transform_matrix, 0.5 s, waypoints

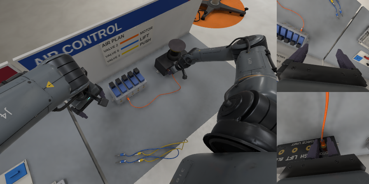R 336 -680 54, 32 -11 -94, 31 95 0, 29. L 455 -86 396, 0 0 -100, 0 100 0, 94. Base. Camera 197 -50 895, 26 -35 -90, -80 -59 0
right matrix: -0.895 0.312 0.319 0.336 0.294 0.950 -0.106 -0.680 -0.336 -0.001 -0.942 0.054; gripper: 0.029
left matrix: -1.000 0.001 0.001 0.455 0.001 1.000 0.000 -0.086 -0.001 0.000 -1.000 0.396; gripper: 0.094
base: 0.000 0.000 0.000

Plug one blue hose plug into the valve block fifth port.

right matrix: -0.913 0.240 0.330 0.320 0.226 0.971 -0.082 -0.633 -0.340 0.000 -0.940 0.087
